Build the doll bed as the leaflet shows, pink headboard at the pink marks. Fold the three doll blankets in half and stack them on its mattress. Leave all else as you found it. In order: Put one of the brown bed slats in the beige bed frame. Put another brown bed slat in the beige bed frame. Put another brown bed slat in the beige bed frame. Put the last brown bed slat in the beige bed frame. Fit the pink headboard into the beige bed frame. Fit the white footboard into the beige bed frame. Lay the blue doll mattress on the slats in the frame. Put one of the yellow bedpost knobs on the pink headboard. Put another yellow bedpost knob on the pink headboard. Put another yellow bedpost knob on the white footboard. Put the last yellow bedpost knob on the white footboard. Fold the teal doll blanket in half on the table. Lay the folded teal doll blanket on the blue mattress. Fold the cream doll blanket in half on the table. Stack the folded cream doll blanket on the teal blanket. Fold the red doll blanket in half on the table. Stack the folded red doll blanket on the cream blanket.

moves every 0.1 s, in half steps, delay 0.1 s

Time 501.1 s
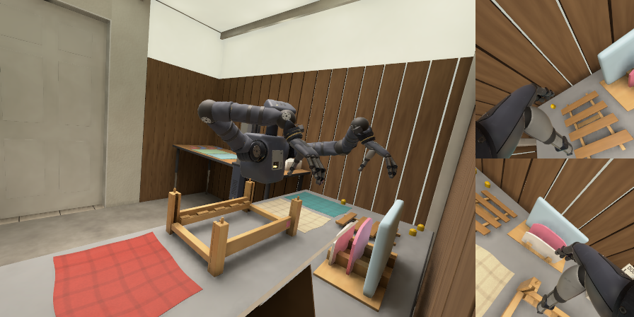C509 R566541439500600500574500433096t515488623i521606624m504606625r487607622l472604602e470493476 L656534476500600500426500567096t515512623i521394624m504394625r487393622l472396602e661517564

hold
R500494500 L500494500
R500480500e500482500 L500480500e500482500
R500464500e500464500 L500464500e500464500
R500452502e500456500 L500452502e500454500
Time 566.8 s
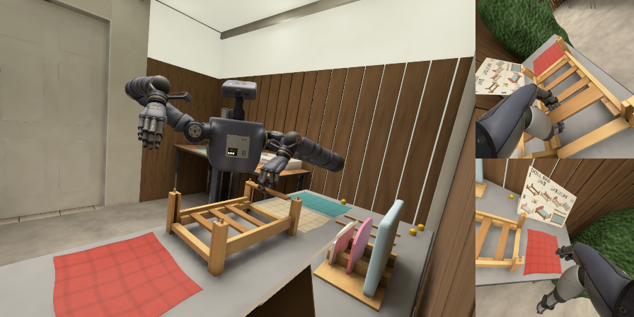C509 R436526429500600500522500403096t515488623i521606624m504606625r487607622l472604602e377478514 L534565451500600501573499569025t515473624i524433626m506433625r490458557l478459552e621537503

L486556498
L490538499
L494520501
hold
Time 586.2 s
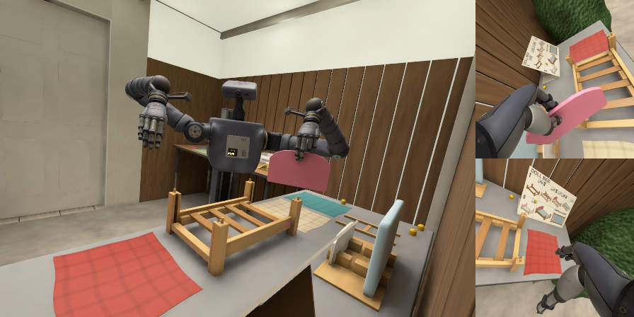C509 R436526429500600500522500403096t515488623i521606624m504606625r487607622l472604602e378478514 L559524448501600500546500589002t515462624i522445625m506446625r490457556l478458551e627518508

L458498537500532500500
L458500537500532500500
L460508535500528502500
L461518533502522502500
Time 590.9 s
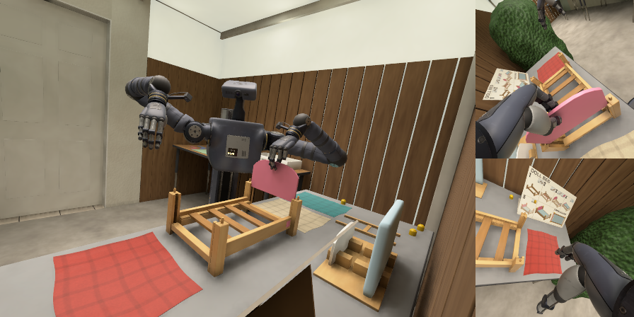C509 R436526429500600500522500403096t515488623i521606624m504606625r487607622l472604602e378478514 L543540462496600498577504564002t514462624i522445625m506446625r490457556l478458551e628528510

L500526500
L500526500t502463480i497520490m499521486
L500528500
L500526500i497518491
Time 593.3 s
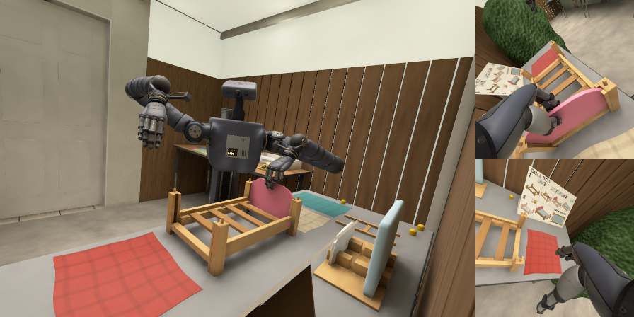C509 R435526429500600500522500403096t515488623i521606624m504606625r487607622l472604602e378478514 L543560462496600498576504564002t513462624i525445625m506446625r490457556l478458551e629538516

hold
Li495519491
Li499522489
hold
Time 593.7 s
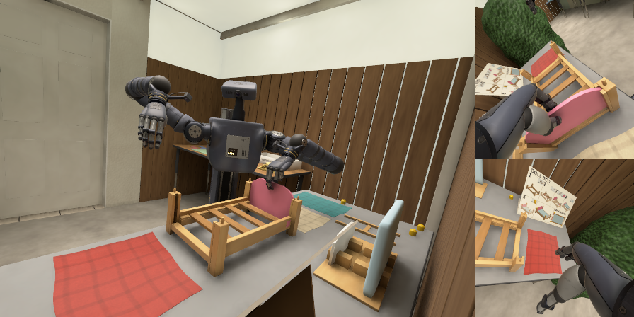C509 R436526429500600500522500403096t515488623i521606624m504606625r487607622l472604602e378478514 L543560462496600498577504564002t514462624i523445625m506446625r490457556l478458551e629538516

L500506500i496518491
L500502500
L500498500i497520490
L502494500i500523488
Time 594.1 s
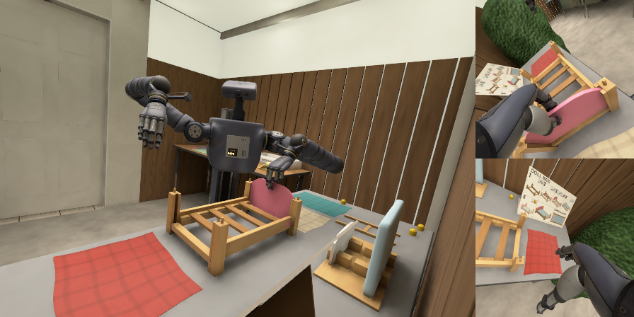C509 R436526429500600500522500403096t515488623i521606624m504606625r487607622l472604602e378478514 L543560462497600498577504564002t514462624i518445625m505446625r490457556l478458551e629538516

Li499522489
Lt502463480i496518491
hold
Li495517492
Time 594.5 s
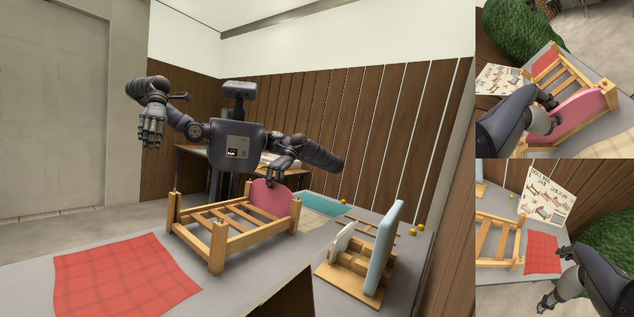C509 R436526429500600500522500403096t515488623i521606624m504606625r487607622l472604602e378478514 L543560462497600498576504564002t515463624i526446625m506447624r490457556l478458551e629537516

L500500500i494515493
L500504500
L500508500t503463480i495518491
L500512500i494516493
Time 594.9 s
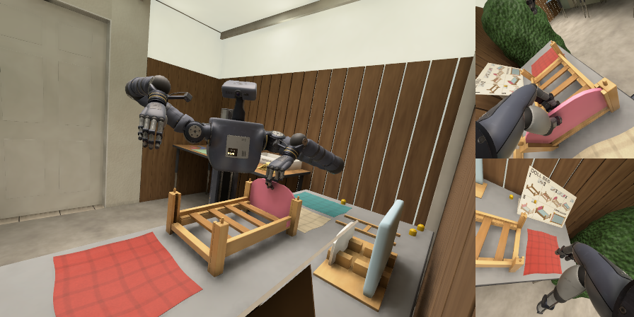C509 R436526429500600500522500403096t515488623i521606624m504606625r487607622l472604602e378478514 L543560462496600498576504564002t515463624i527446625m506446624r490457556l478458551e629538516

L500514502i493514494
L500518502
L502520500t504463480i495518491
L502520500
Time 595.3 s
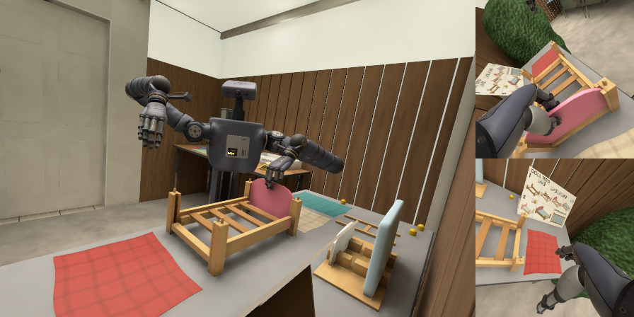C509 R435526429500600500522500403096t515488623i521606624m504606625r487607622l472604602e378478514 L543561462496600497576505564002t514462624i525445625m506446624r490457556l478458551e629538516

L502520500t507460477i497521490m499519489
hold
hold
L500512500
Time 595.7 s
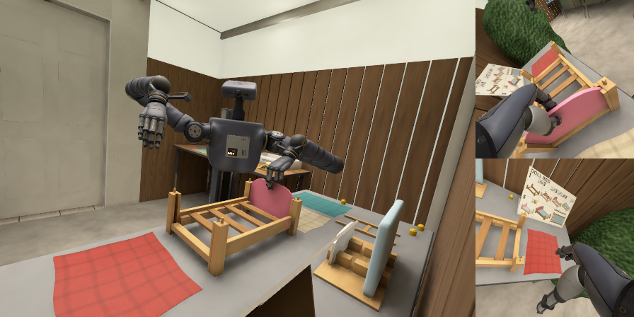C509 R436526429500600500522500403096t515488623i521606624m504606625r487607622l472604602e378478514 L543561462496600497577505564002t515462624i521445625m506446624r490457556l478458551e629538516

L500506502
L500502502
L500498502
L500494502
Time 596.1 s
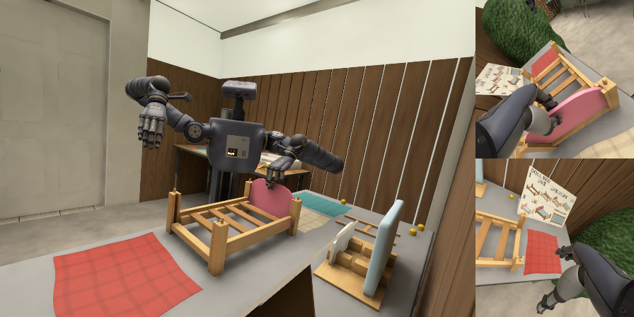C509 R436526429500600500522500403096t515488623i521606624m504606625r487607622l472604602e378478514 L543560462497600498577504564002t515462624i521445625m506446625r490457556l478458551e629538516

L500492500
hold
hold
hold
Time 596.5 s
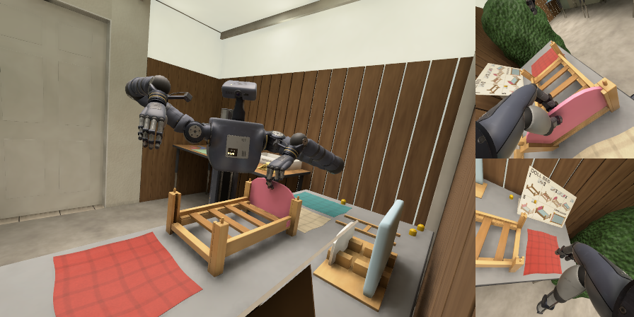C509 R436526429500600500522500403096t515488623i521606624m504606625r487607622l472604602e378478514 L543559462497600498577504564002t516462624i521445625m506446625r490457556l478458551e629538516

L500502500
L498506500
hold
L500502502
hold
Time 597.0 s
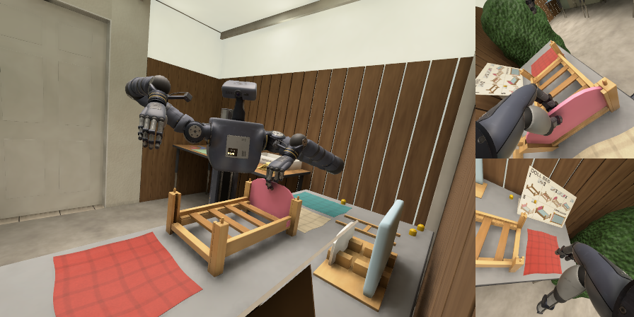C509 R436526429500600500522500403096t515488623i521606624m504606625r487607622l472604602e378478514 L543560462497600498577504564002t516462624i521445625m506446625r490457556l478458551e629538516

L500500500
Lt503469485i498516493m499515492
Lt501489496i500506498m500505497
Lt500501500i501499500m501499500
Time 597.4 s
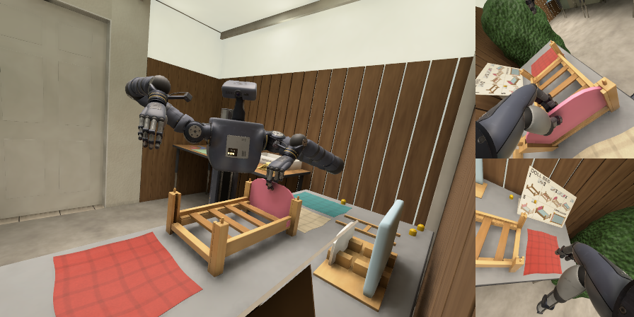C509 R436526429500600500522500403096t515488623i521606624m504606625r487607622l472604602e378478514 L543560462497600498577504564003t515462624i520445625m503446625r490457556l478458551e629538516

Lt501502500i501498500m502498500
Lt500503500i500497500m501497500
Lt500503500i499496500m501496500
Lt500509500i501490500m501489500r500501502l501502502
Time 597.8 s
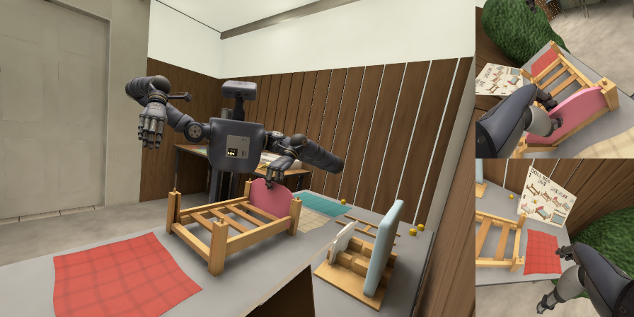C509 R436526429500600500522500403096t515488623i521606624m504606625r487607622l472604602e378478514 L543560462497600498577504564010t516466624i521441626m506442625r490457556l478458551e629538516

Li502492500m500491500r500502506l500501503
Lr500501504l501502505
Ll500501503
Lr500500502l501502503
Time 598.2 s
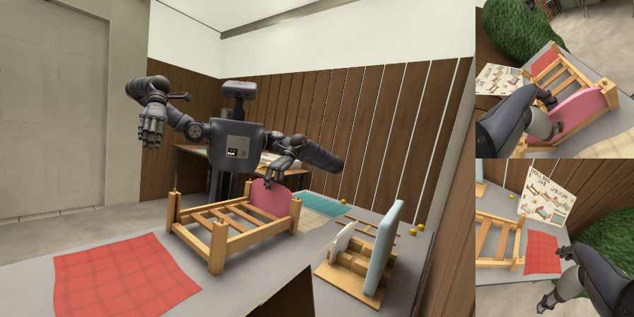C509 R436526429500600500522500403096t515488623i521606624m504606625r487607622l472604602e378478514 L543560462497600498577504564026t516474624i523433626m506433625r490459561l478460556e629538516

Lt499500500l501501503
Li501500500r500500502
Lr500500502l500500502
Lr500500502
L500498500r500500502l500500501
L500490500
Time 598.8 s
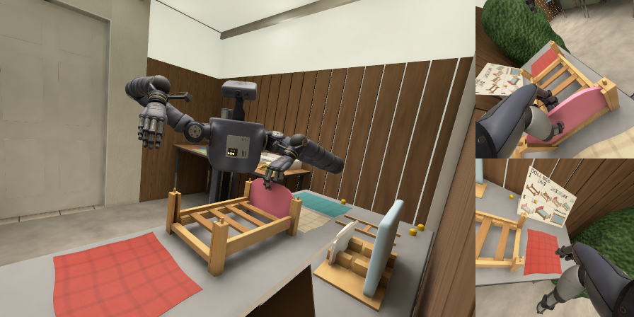C509 R436526429500600500522500403096t515488623i521606624m504606625r487607622l472604602e378478514 L543560462497600498577504564026t515474624i524433626m506433625r490459565l479461559e629538516

L500478500r500501501
L500464500r500501501
L502454500500498500500
L507446493500492500500
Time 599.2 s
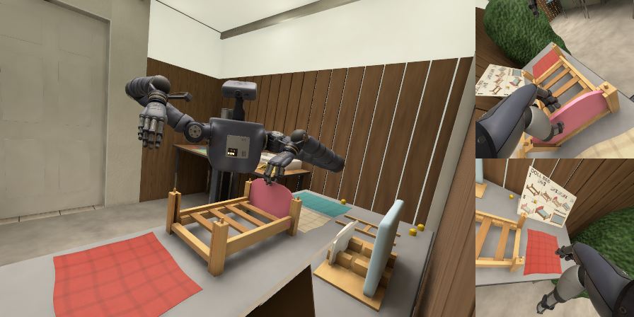C509 R436526429500600500522500403096t515488623i521606624m504606625r487607622l472604602e378478514 L543553462496600498576504565026t515474624i524433626m506433625r490460566l479461559e629535514

L517444486500486500500e499464490
L526458477502478500500
L533476472502470500500
L539492467500466500500
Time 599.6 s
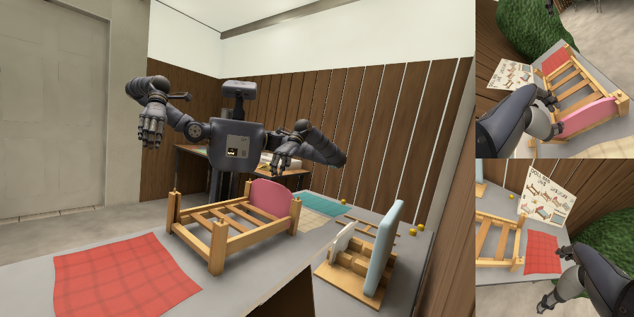C509 R436526429500600500522500403096t515488623i521606624m504606625r487607622l472604602e377478514 L548544458497600498565503576026t515474624i524433626m506433625r490460566l479461559e629529513

L539498467500466500500
L539500467502466498500
L537500468502466498500
L535500468500468500500
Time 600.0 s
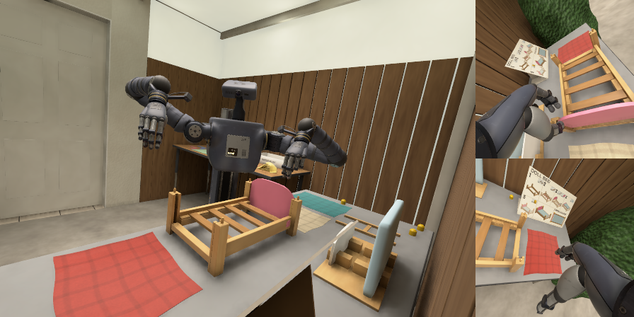C509 R436526429500600500522500403096t515488623i521606624m504606625r487607622l472604602e377478514 L557544450498600498543502590026t515474624i524433626m506433625r490460566l479461559e630528514

L537500468500468500500
L539500467500466498500
L537500468500466498500
L537500468500466500500
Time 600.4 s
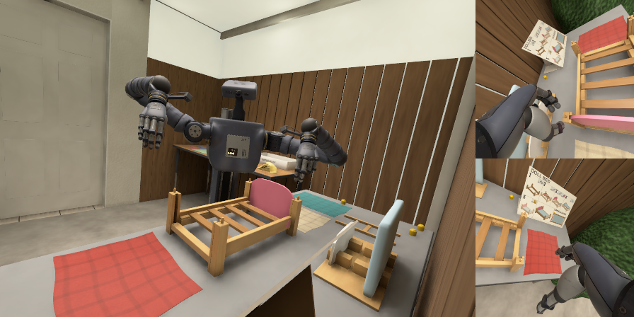C509 R436526429500600500522500403096t515488623i521606624m504606625r487607622l472604602e377478514 L565544443498600498519502598026t515474624i524433626m506433625r490460566l479461559e630527513

L537500470500466500500
L537500470500468498500
L537500468500468498500
L537500468502466500500
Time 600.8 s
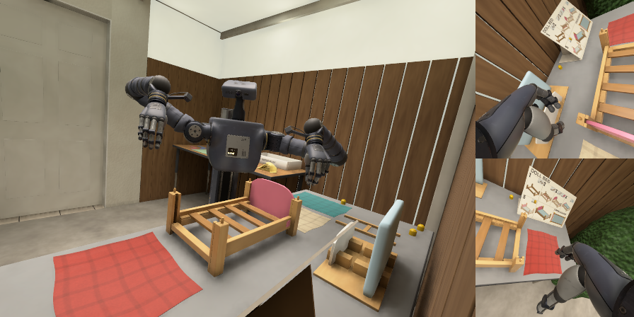C509 R436526429500600500522500403096t515488623i521606624m504606625r487607622l472604602e377478514 L573544436499600498494502600026t515474624i524433626m506433625r490460566l479461559e629527511

L537500468502466500500
L537500468500466500500e490488483
L537500468500468498500
L539498467500468498500
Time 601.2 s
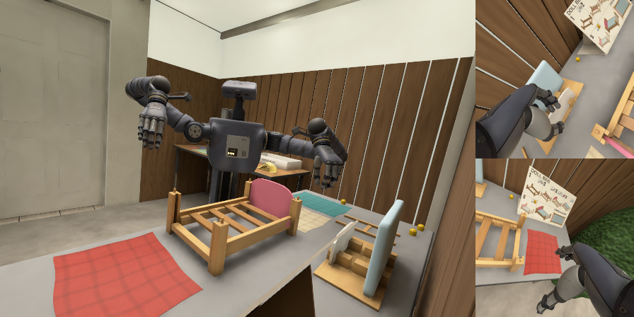C509 R436526429500600500522500403096t515488623i521606624m504606625r487607622l472604602e378478514 L581544429499600499469501595026t515474624i524433626m506433625r490460566l479461559e627525508

L537500468500466500500
L537502468500466500500
L539504467500466498500
L539510467500466498500
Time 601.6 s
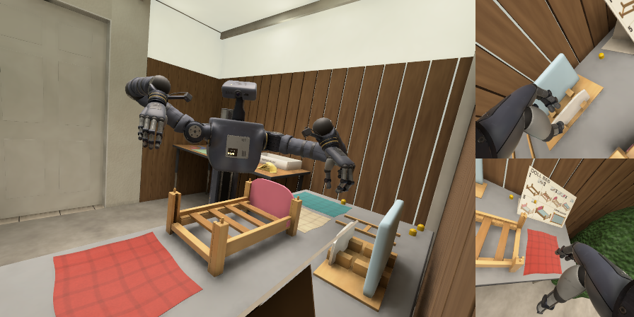C509 R436526429500600500522500403096t515488623i521606624m504606625r487607622l472604602e378478514 L590544422500600499446500584026t515474624i524433626m506433625r490460566l479461559e623524503

L539522467500468500500
L535546470500472500500
L531568472502478498500
L522582481500488498500e496528498
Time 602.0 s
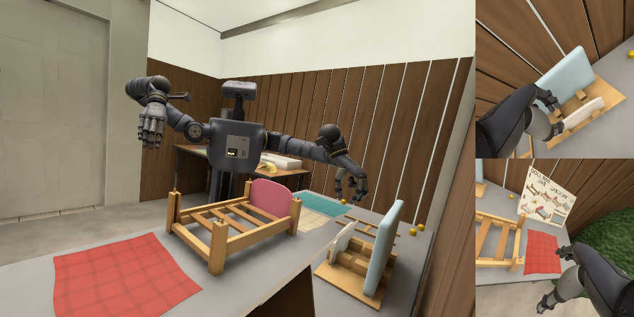C509 R436526429500600500522500403096t515488623i521606624m504606625r487607622l472604602e378478514 L597553415500600500429500571026t515474624i524433626m506433625r490460566l479461559e620528500

L513584490e503528508
L507576495
L504566498500500500500
L502554500
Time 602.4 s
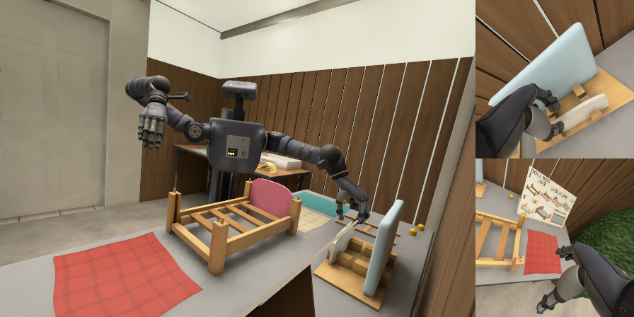C509 R436526429500600500522500403096t515488623i521606624m504606625r487607622l472604602e378478514 L600570414500600500428500569026t515474624i524433626m506433625r490460566l479461559e621534501

L498542500
L500530500
L500520500
hold
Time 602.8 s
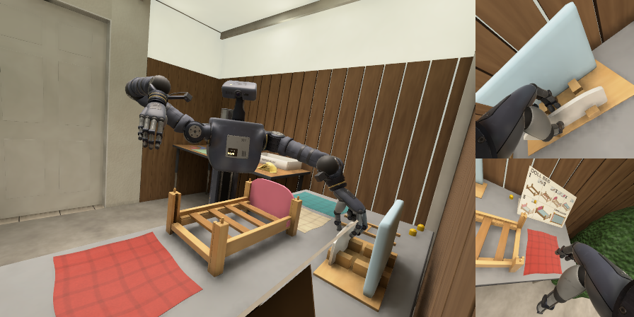C509 R436526429500600500522500403096t515488623i521606624m504606625r487607622l472604602e378478514 L599577414500600500428500569026t515474624i524433626m506433625r490460566l479461559e620537502

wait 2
L500500500
Lt500497500i500505500m500504500
Lt500496500i500506500
Li500506499m500504500
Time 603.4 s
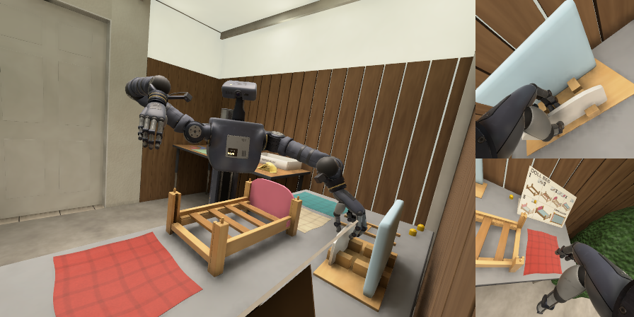C509 R436526429500600500522500403096t515488623i521606624m504606625r487607622l472604602e378478514 L599578414500600500428500569022t515472624i524436626m506435625r490460566l479461559e620537502

Lt500496500i500506499m500505500
Li500505500
Lt500497500m500505500
Lt500497500i500504500m500505500
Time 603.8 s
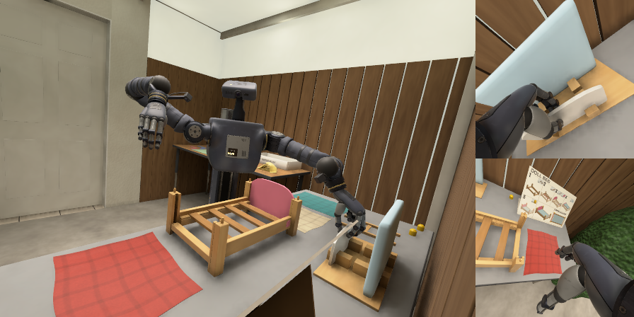C509 R436526429500600500522500403096t515488623i521606624m504606625r487607622l472604602e378478514 L599578414500600500428500569012t515468624i524443625m506441625r490460566l479461559e620537502

Lt500496500i500505500m500505500
Lt500496500i500505500m500505500
Lt500501500i499500500m500505500
Lt501491497i498504498m500503498
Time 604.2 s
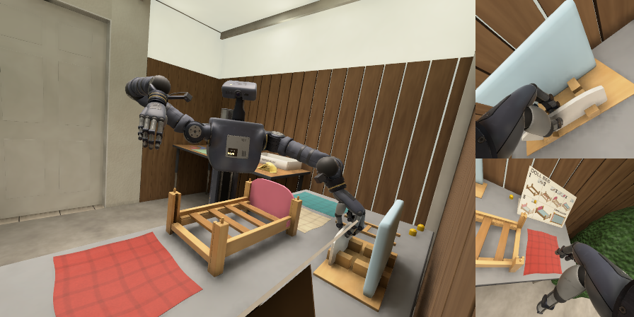C509 R436526429500600500522500403096t515488623i521606624m504606625r487607622l472604602e378478514 L599578414500600500428500569006t515466625i525446626m506446626r490460566l479461559e620537502

Lt503475490i497511495m499509494r500500497l500499498
Lt505461480i496518491m498515490l501500497
Lt506460478i495520490m498518489r500500497l501499497
Li495521490r500500497l501499497
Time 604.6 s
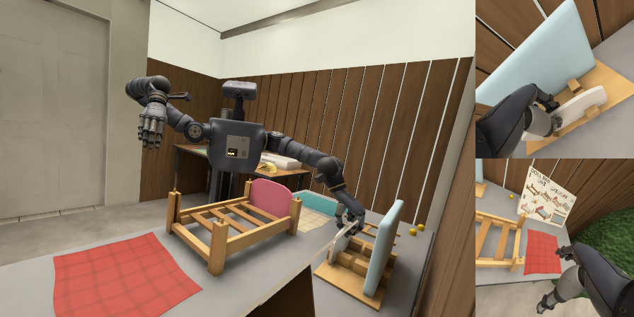C509 R436526429500600500522500403096t515488623i521606624m504606625r487607622l472604602e378478514 L599578414500600500428500569002t515463624i522447625m508447625r490460563l479461557e620537502

Lm497519489r500500497
Lt505462479r500500497l500500498
Li494521489r500500497l500500498
hold
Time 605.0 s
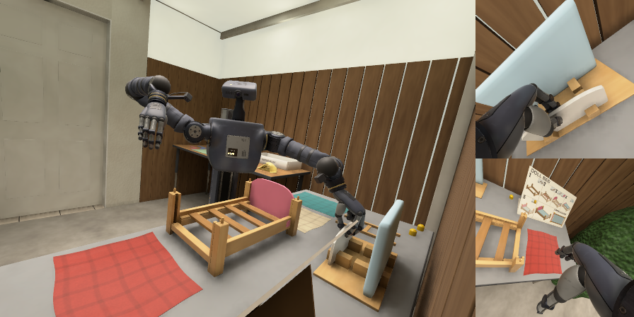C509 R436526429500600500522500403096t515488623i521606624m504606625r487607622l472604602e378478514 L599578413500600500428500569002t515464624i525447625m506447625r490460560l479460554e620537502

L500498500r500499497l500499498
L500488502
L500476502
L498464500r500499499l500499499
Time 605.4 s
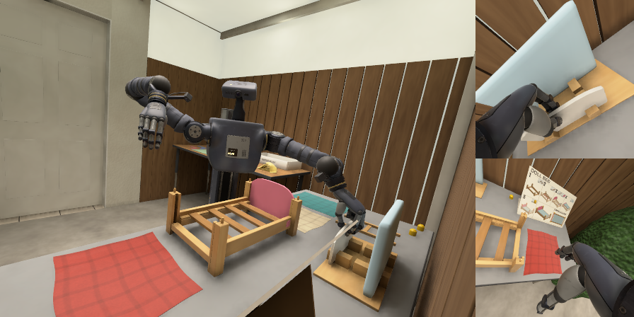C509 R436526429500600500522500403096t515488623i521606624m504606625r487607622l472604602e378478514 L600575414500600500428501569002t515464624i523447625m506447625r490459557l478459552e621537502

L498454500
L498442500
L500430500r499498499e501466494
L500422500e499458490
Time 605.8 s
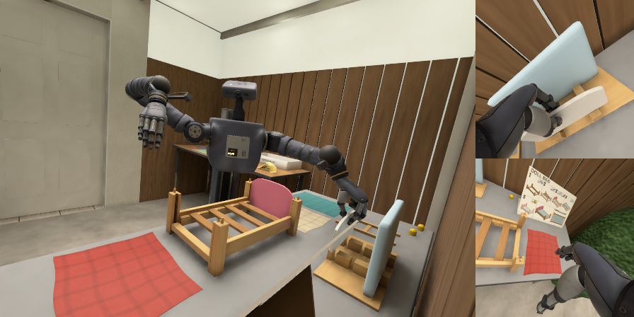C509 R436526429500600500522500403096t515488623i521606624m504606625r487607622l472604602e378478514 L599563414500600500428500569002t515464624i523447625m506447625r490458556l478458551e621531500

L500418500
L496418500500502500500
L490420499500504500500
L473424497500510500500
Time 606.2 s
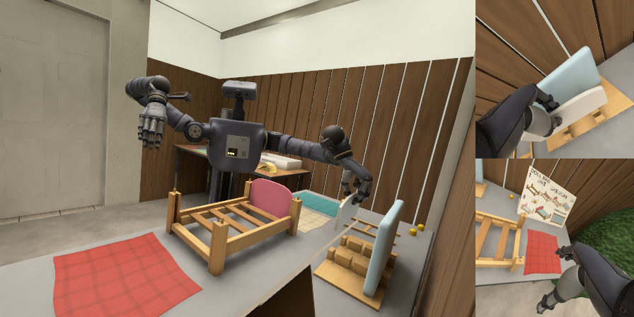C509 R436526429500600500522500403096t515488623i521606624m504606625r487607622l472604602e378478514 L598546414500600500429500570002t515464624i523447625m506447625r490457556l478458551e619523498

L459432497500516500500
L441450495500522500500
L431468492500526500500
L424484491502530500500e475486477
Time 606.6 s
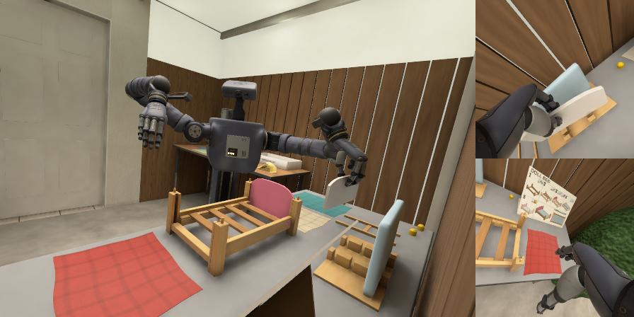C509 R436526429500600500522500403096t515488623i521606624m504606625r487607622l472604602e378478514 L586534412500600500441500581002t515464624i523447625m506447625r490457556l478458551e615519493

L424492491500530500500e480490482
L422498491500530500500
L422498491500530502500
L422498491500530502500
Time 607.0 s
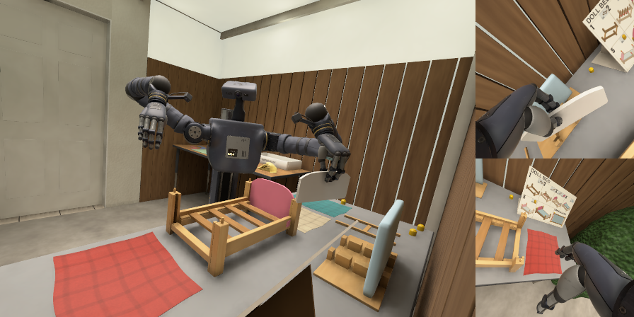C509 R436526429500600500522500403096t515488623i521606624m504606625r487607622l472604602e378479514 L569533410500600500461500592002t515464624i523447625m506447625r490457556l478458551e609517488

L424498491500530500500
L422500491500530500500
L422500491500530500500
L422498491500530502500e470498481
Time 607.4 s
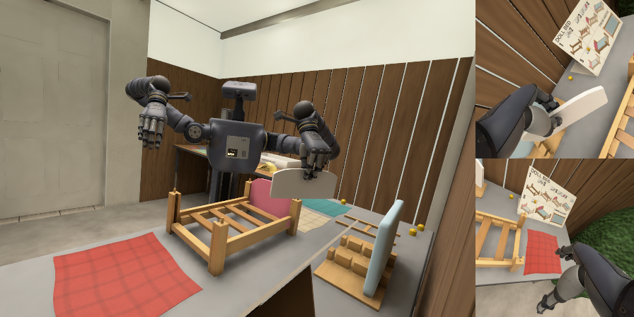C509 R436526429500600500522500403096t515488623i521606624m504606625r487607622l472604602e378479514 L552533408501600500483500599002t515464624i523447625m506447625r490457556l478458551e602518483

L425498493500530502500e467492480
Re498498500 L425498493498530500500
L422500491498530500500
L424500491500530500500
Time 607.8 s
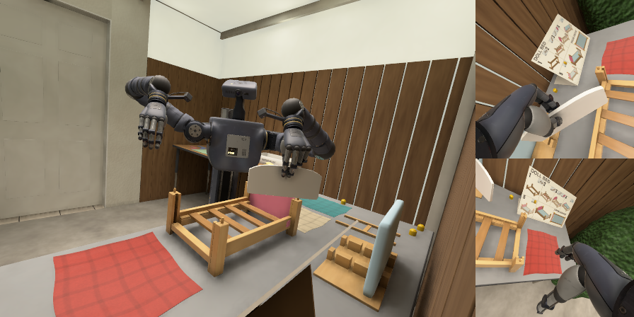C509 R436526429500600500522500403096t515488623i521606624m504606625r487607622l472604602e377478514 L536533406500600500506500600002t515464624i523447625m506447625r490457556l478458551e594517478

L424496491500530500500
L424498491500528502500
L423498493500530502500e456492485
L422498491498530500500
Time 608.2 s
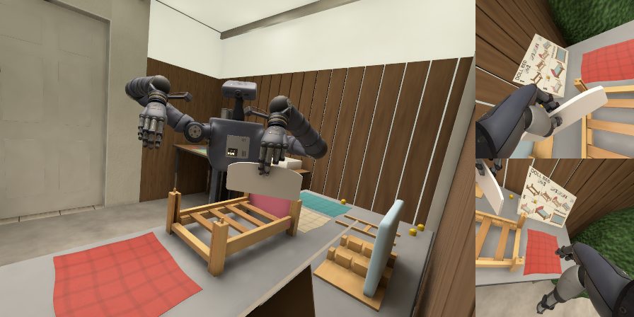C509 R436526429500600500522500403096t515488623i521606624m504606625r487607622l472604602e378478514 L519533404500600501528499596002t515464624i523447625m506447625r490457556l478458551e583516474

L422498491498530500500
L422500491500530500500
L425498493500530500500
L425498493500530502500e443480492
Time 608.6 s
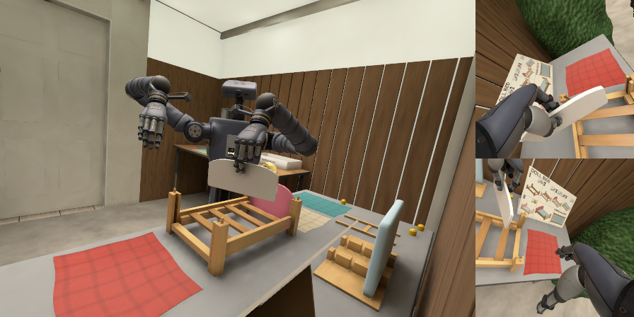C509 R436526429500600500522500403096t515488623i521606624m504606625r487607622l472604602e377478514 L502533402501600501549499587002t515464624i523447625m506447625r490457556l478458551e570515471

L423498493500530502500e441468497
L424500491498528500500e440462501
L424502491498528500500e432466504
L435514491498522500500e438478505
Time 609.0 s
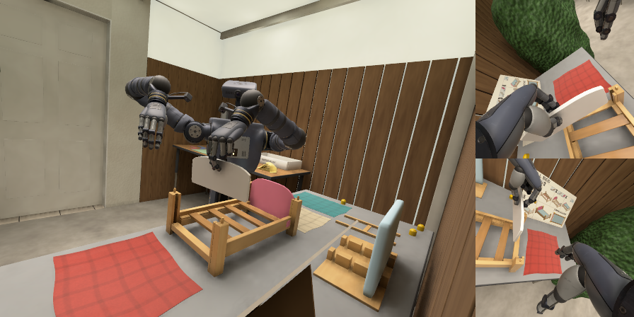C509 R436526429500600500522500403096t515488623i521606624m504606625r487607622l472604602e378478514 L485533400501600501568499574002t515464624i523447625m506447625r490457556l478458551e556507471

L449528494500516500500e453490507
L467534496500508502500e472498503
L481534496e490502501
L492526497e498502500
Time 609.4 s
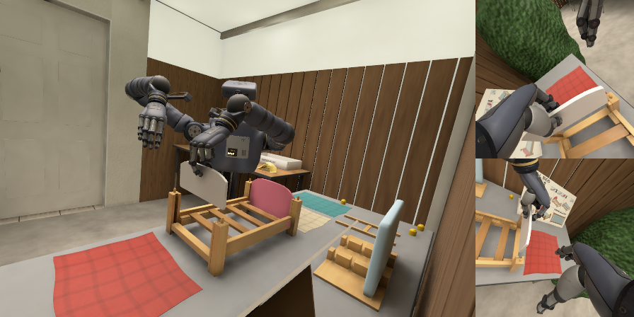C509 R435526429500600500522500403096t515488623i521606624m504606625r487607622l472604602e378478514 L477540399500600501573499568002t515464624i523447625m506447625r490457556l478458551e548506471

L494516499e498500500
L496508500t504462479m499519488
hold
hold
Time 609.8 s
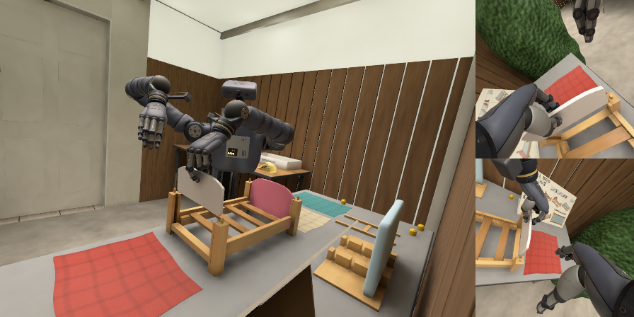C509 R435526429500600500522500403096t515488623i521606624m504606625r487607622l472604602e377478514 L476542399500600500573500569002t514464624i523447625m506447625r490457556l478458551e548506471

hold
L500500502
L500502502498500502500
hold
L502504500498498502500
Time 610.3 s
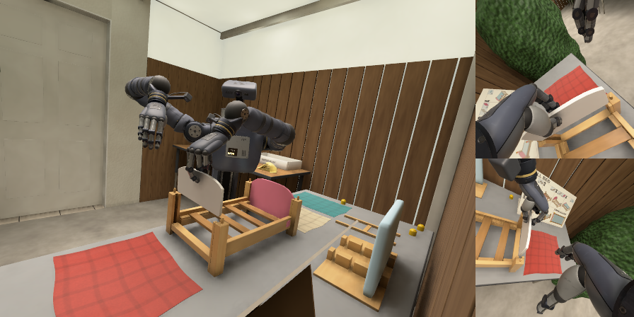C509 R436526429500600500522500403096t515488623i521606624m504606625r487607622l472604602e377478514 L476543399499600500573501569002t514464624i523447625m506447625r490457556l478458551e549507471

L500504500498498504500
L500504502498500504500
L500502502498500502500
L500502500498500502500
